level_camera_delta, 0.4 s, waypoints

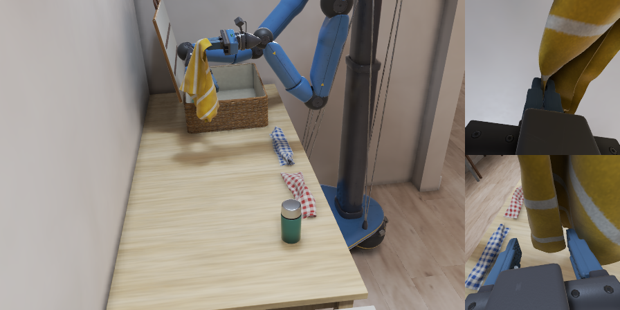R -137 652 1581, 40 47 -79, -89 0 -45, 66. L -135 456 1532, -98 -1 -18, 17 27 -95, 6. Base. Camera 926, -3 52 86, 100 6 0

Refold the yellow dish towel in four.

R510509480501500499500 L500500500500500500501 B500500500
